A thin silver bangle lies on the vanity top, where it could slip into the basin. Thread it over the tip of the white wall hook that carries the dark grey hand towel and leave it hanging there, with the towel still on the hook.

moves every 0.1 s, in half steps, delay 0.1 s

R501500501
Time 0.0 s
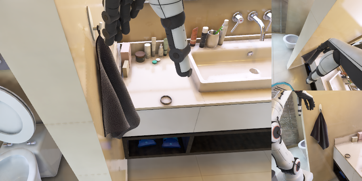C543 R501544320500600499427501568136t521485675i530648677m506649678r482650673l460647646e607528255

hold
Ri501500500m501500500r500485502l500497502
Ri503500500m502500500r501441491l502469509
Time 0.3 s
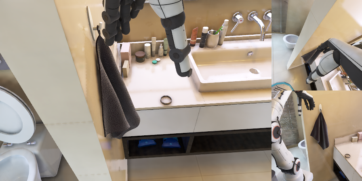C543 R501544321500600499427501568136t521485675i530648677m506649678r482649673l460647646e607528255

Rm503500500r502417458l509424494
Ri502501500r503433425l510416454
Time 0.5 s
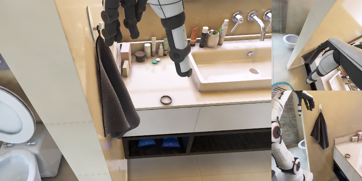C543 R501544321500600499427501568136t521485675i532648677m507649678r483604669l462624654e607528255

Rr502471437l506449436
Rl501487453
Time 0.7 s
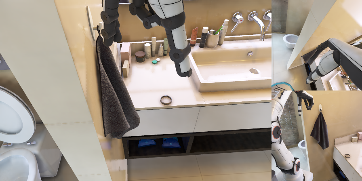C543 R501544320500600499427501568136t521484675i533649677m509649678r485557612l469557619e607528255

Rr501500493l500501482
Ri501499500r500501497l501501493
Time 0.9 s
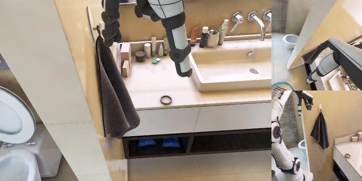C543 R501544320500600499427501568136t521484675i533648677m509649678r485557596l469554590e607528255

R505504507t500506502i501494501m500494500l501501495
R512514516t500511501i500490500m500488500
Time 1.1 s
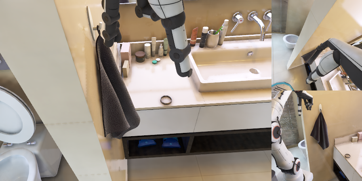C543 R501544321500600499427501568136t521484675i533644678m509649678r486557595l470555587e607528255

R523528528499498499500t500511501i500494499m500488500
R531540541497498497500t500511500i500496498m500488500
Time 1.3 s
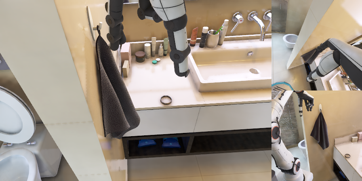C543 R502546323500600499426501568124t522493677i533636680m509640678r486557594l470555585e607528255

R537554554498498496500t500511500i500493499m500488500
R543564563498498496500t500512500i500489500m500488500
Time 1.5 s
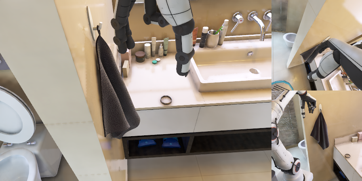C543 R506551327502600498426503567113t522499677i533634678m509633678r486557594l470555585e606528252

R545568567t500511500i500489500m500488500
R544570571500498497500t500511500i500488500m500488500
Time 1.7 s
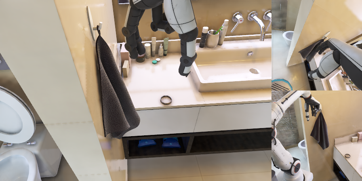C543 R511559334503600497425504566097t522507677i533626678m509624678r486557594l470555585e605529249

R541568571500498497500t500510500i500489500m500488500
R540570573498498496500t500509500i500489500m500488500
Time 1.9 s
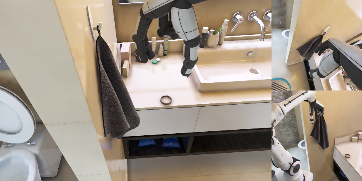C543 R515566342504600496424505565082t522514677i533619678m509616678r486557594l470555585e602528248

R537570573500498497500t500509500i500488500m500488500
R533572575500496497500t500509500i500488500m500488500
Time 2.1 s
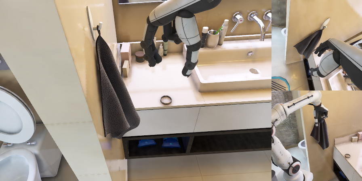C543 R519574350505600495424507565069t522520677i533611678m509608678r486557594l470555585e598528248

R530572572500496497500t500510500i500488500m500488500
R529574573500496497500t500510500i500487500m500488500
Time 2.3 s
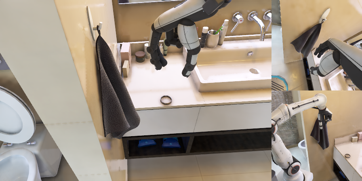C543 R522581358505600494423508563055t522526677i533603678m509601678r486557594l470555585e594526251

R527574572t500510500i500487500m500495500
R526574574501496499500t500511500i500494500m500495500
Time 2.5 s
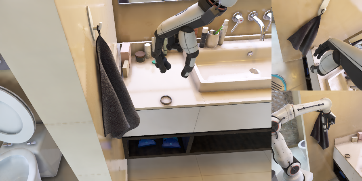C543 R525590366506600494422509562040t522532677i533595678m509593678r486557594l470555585e590525256

R523574571t500503500m500499500
R523578571501496499500t500509497i500494498m500492498r500500498l501501499
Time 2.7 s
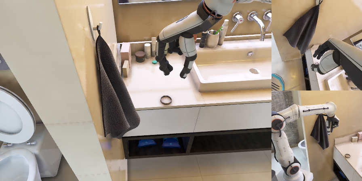C543 R528598374507600493421509561031t522539677i533590678m509591678r486557594l470555585e587524263

R521578570501496501500t500503500i500498500m500498500r500499500l501500500
R520576568501496501500t500503500
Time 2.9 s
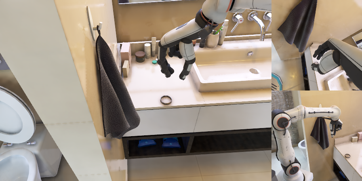C543 R530606381507600493420510559024t522542676i533587677m509587677r486557593l470556584e585524270

R518578567503496500500t500501501r500500501l500500501
R518580567503496500500t500508498i500496498m500496498r500501499l500500499
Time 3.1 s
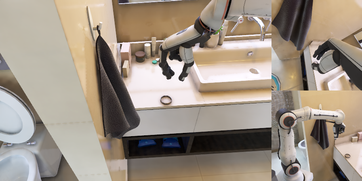C543 R533615389507600493419510558025t522543676i533588678m509588678r486557594l470555585e583525279

R518580567504496501500t500501500i500500499m501500500r500501500l500501500
R518578567504494501500i500501500m500501500
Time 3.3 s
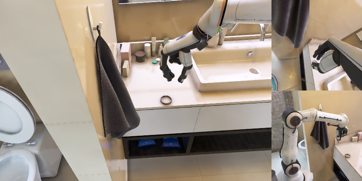C543 R535623396507600493418510557018t522547675i533586677m509586677r486557593l470555584e581526287

R518578567504494501500r500500501l500500501
R517578566503496503500
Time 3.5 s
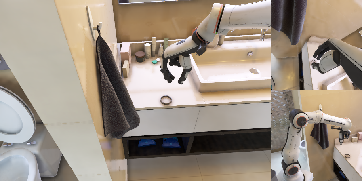C543 R537632404507600494417509555022t522545676i533588677m509588678r486558594l469556585e580529296

R518576564504496504500
R517574563506496502500l501500500
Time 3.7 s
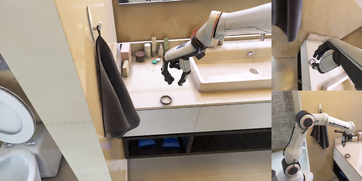C543 R538641411506600494416508554023t522544676i534588678m509588678r486557594l469555585e579532305

R512570556506496502500
R507564546
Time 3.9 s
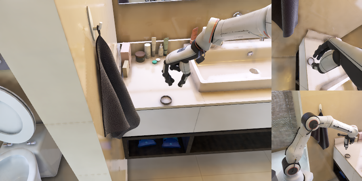C543 R540649418505600495415507553023t522544676i533588678m509588678r486557594l470556585e579537314

R502554537504498501500
R497544527504498501500
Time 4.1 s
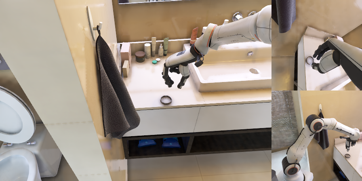C543 R541656423504600496415506552023t522544676i533588678m509588678r486557594l470556585e579541321

R493532517
R489520509
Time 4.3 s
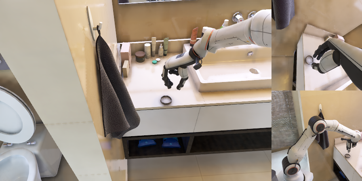C543 R541661426504600496414505551023t522544676i533588678m509588678r486557594l470556585e579545325

R492510503
hold
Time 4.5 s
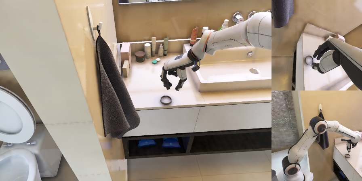C543 R540663427504600497414505551023t522544676i533588678m509588678r486557594l470556585e579546327

hold
R500496497501500501500
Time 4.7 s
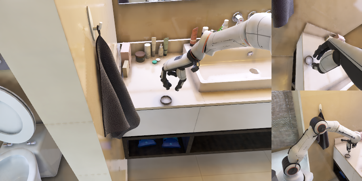C543 R540663427504600497414505551023t522544676i533588678m509588678r486557594l470556585e579547327

hold
hold
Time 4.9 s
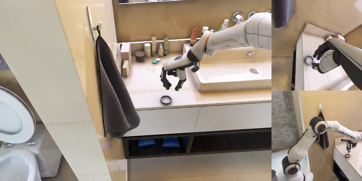C543 R540663427504600497414504551023t522544676i533588678m509588678r486557594l470556585e579547327

R500506497
R500518497
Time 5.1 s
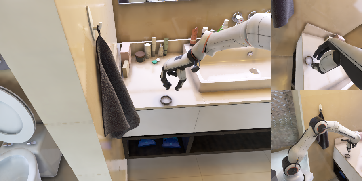C543 R540663427503600498414504551023t522544676i533588678m509588678r486557594l470556585e579546327

R499536499
R497552497
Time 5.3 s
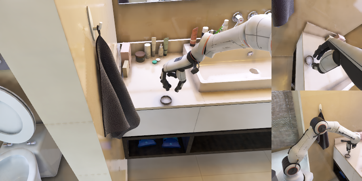C543 R540666427504600497414504551023t522544676i533588678m509588678r486557594l470556585e579547328

R497560497
R500562497
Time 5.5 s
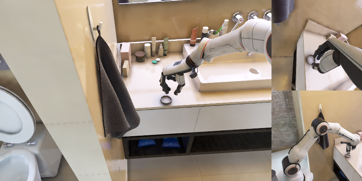C543 R539673427504600497414505551023t522544676i533588678m509588678r486557594l470556585e578549330

R500556497
R500546497
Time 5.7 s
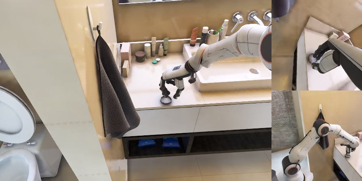C543 R539679427504600497414505551023t522544676i533588678m509588678r486557594l470556585e578552333

R500534497
R500526497
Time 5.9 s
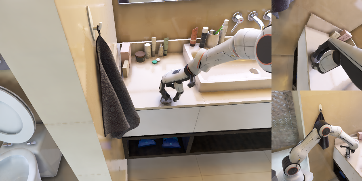C543 R539684427504600497414505551023t522544676i533588678m509588678r486557594l470556585e577555335

R500520497
R501516499
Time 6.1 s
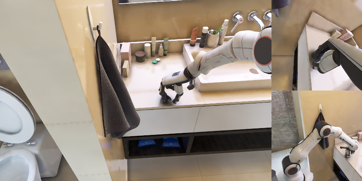C543 R539687427503600497414504551023t522544676i533588678m509588678r486557594l470556585e577556336

R501510499
R503508497
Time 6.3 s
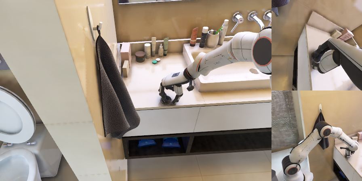C543 R539688427503600498414504551023t522544676i533587677m509588677r486557594l470556585e577557337

Ri500502501
hold
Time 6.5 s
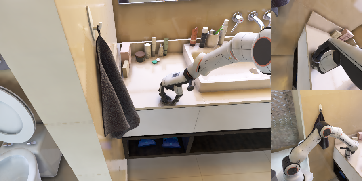C543 R539688427503600498414503551022t522544676i533587677m509588677r486557594l470556585e577557337

Ri501504501
R503506497t500504500i500498501m500496500
R503504497
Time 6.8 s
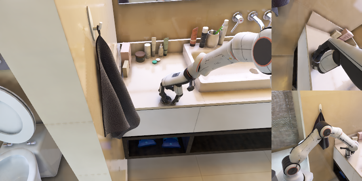C543 R539688427503600498414503551022t522544676i534587677m509588677r486557594l470556585e577557337

Rt500504500i500497500m500496500
Rt500504500i500495500m500496500
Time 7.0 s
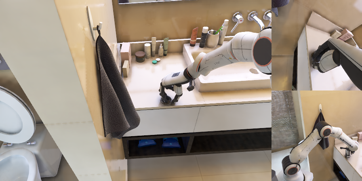C543 R539688427503600498414503551017t522547676i534586678m509585677r486557594l470556585e577557337

Ri500495500m500496500
Rt499504500i500495500m500496500
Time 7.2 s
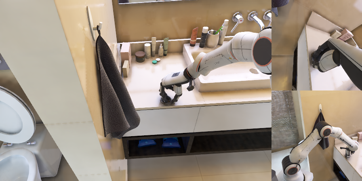C543 R538688427503600498414503552013t522550676i534585678m509582678r486557594l470556585e577557337

Rt499504500i500493499m500496500
Rt500504500i500493499m500496500
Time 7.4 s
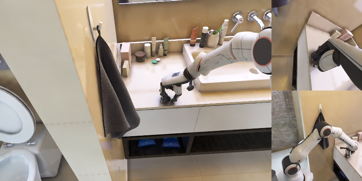C543 R538688427503600498414503552009t521551677i534583679m509580678r486557594l470556585e577557337

Rt500499500i499493499m500501500
Ri499493500
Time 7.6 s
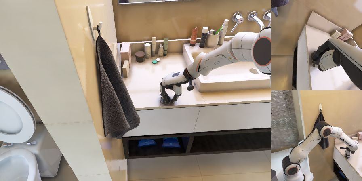C543 R539688427503600498414503552007t521552677i535580679m509579678r486557594l470556585e577557337

Rt500506498i499497499m500497499r500500499l500500499
Rt501513497i499497498m500493498r500500496l500500496
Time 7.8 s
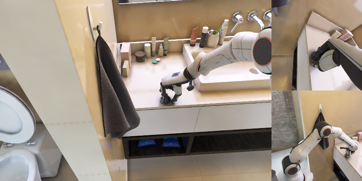C543 R539687427503600498414503552007t521550677i534577679m509581678r486557594l470556585e577557337

Rt502518495i498495497m500491497l501500496
Rt501516495i498493497r500500496l501501496
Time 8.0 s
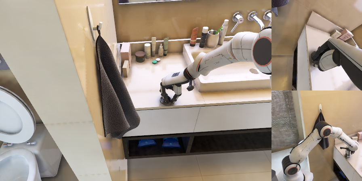C543 R539688427503600498414503552004t521553676i534578678m509579678r486557592l469556582e577557337

R502496494m499491496r500500496l501501496
R502482494500500500500r500500496
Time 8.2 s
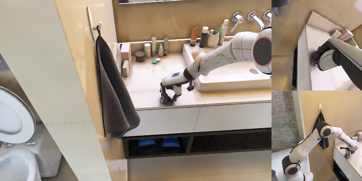C543 R539688427503600498414504551003t521554676i533578678m510579678r486557589l470556580e577557337

R498464493500500503500r500501496l501501497
R496450489499500504500t501509497i500496499m499493497r500501496l500501497
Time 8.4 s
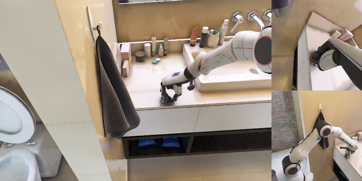C543 R539686427503600498414503551003t521554676i533577678m509579678r486557587l470557578e577556336

R493444483499502507500r500501496l500501497
R490448481498502509500t501510497r500501496l500501497
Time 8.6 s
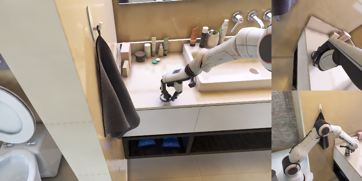C543 R538680425501600498414502552003t521554676i534577678m509579678r486558584l470558576e578553334

R492458482498500509500t501511497l500501497
R493468486498500506500t501513496i499496498m499492496r499502498l500501498
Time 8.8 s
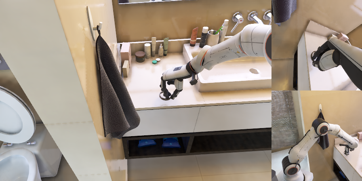C543 R537675424497600497415499552003t521553676i534577678m509579678r486558582l469558574e578550331

R498482490i499495498r499502498
R498490496499500501500
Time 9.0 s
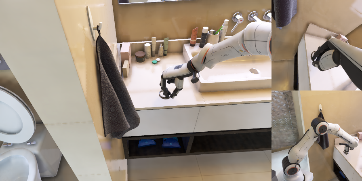C543 R536672422496600497415498552003t521554676i534577678m509579678r486560580l469559573e579548329

Rr500502499
hold
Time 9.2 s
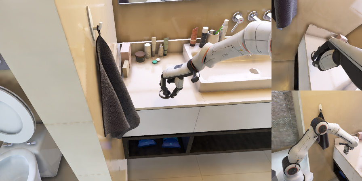C543 R536672422495600496415498552003t521554676i534577678m509579678r486560580l469559572e579548329

hold
hold
hold
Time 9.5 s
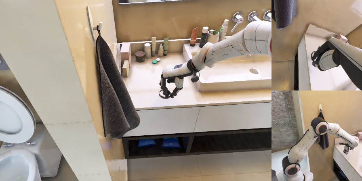C543 R536672422495600496415498552003t521553676i534577678m509579678r486561580l469559572e579548329

R501498496
hold
R501496496
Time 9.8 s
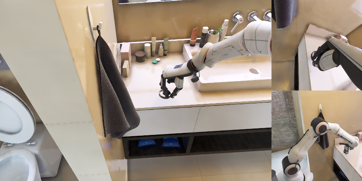C543 R536672422495600496415498552003t521553676i534577678m509579678r486561580l469559572e579548329

hold
hold
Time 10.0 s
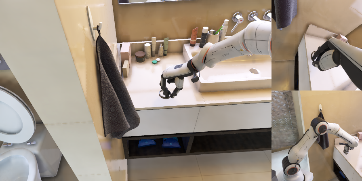C543 R536672422495600496415498552003t521553676i534577678m509579678r486561580l469559572e579548329

R497486495499502504500
R491470489499502510500
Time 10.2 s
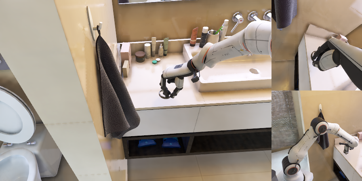C543 R536671422495600496415498552003t521553676i534577678m509579678r486561580l469559572e579548329

R487450478499502513500
R485436468498502514500
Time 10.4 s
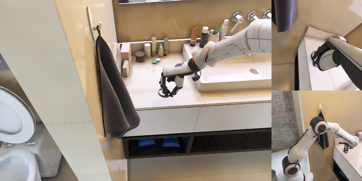C543 R535667421491599496416494553003t521553676i534577678m509579678r486561580l469559572e579547327

R483420461495504517500
R482410457494504522500t500515495m500491496
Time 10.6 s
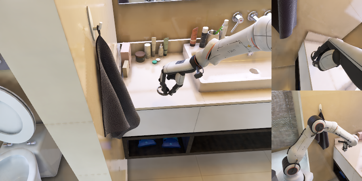C543 R533660417485599495417490554003t521553676i534577678m509579678r486561580l469559572e580543323

R479404455494502524500
R480402453493502523500
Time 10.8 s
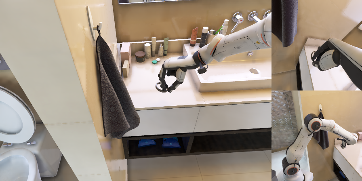C543 R530650412477597494419484556003t521554676i534577678m509579678r486561580l469559572e581539317

R480402453493502523500
R479404452494502524500
